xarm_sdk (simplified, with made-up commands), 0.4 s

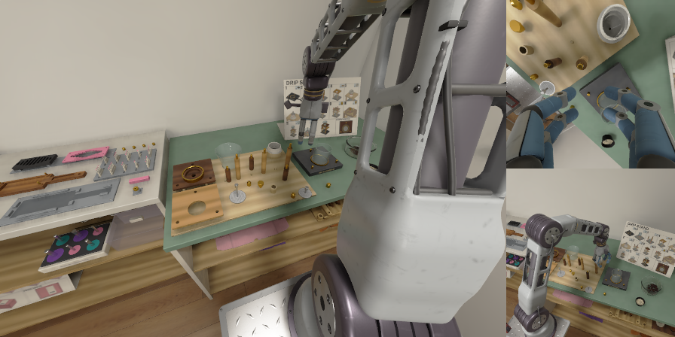R 779 -202 963, -4 -6 -100, 82 -58 0, 41, tips 18 -28 146, 18 28 146, -18 28 146, -18 -28 146. Head -18 43. Camera 315 164 1313, 70 -23 -68, -31 -95 0
arm.set_servo_cartesian([779.4, -201.6, 963.1, 180.0, 4.1, 54.7])
arm.set_gripper_position(274)
arm.move_thumb(18.4, -28.4, 146.5)
arm.move_index(18.4, 28.2, 146.1)
arm.move_middle(-18.4, 28.0, 146.2)
arm.move_ring(-18.4, -27.8, 146.0)
head.move(-18.1, 42.7)

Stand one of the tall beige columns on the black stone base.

arm.set_servo_cartesian([780.6, -95.3, 979.1, 180.4, 7.9, 48.7])
arm.set_gripper_position(253)
arm.move_thumb(18.3, -26.1, 146.4)
arm.move_index(18.4, 26.1, 146.3)
arm.move_middle(-18.4, 25.3, 146.4)
arm.move_ring(-18.4, -25.7, 146.2)
head.move(-18.3, 42.6)
